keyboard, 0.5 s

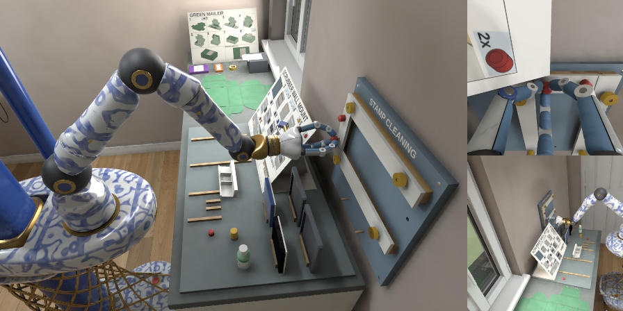R 249 529 633, 100 0 8, 4 -86 -50, 11, tips 0 -12 145, 14 8 145, -11 6 146. Base. Camera 801, -3 67 74, 100 4 0

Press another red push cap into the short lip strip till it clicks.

> a1 r1 w2 x11
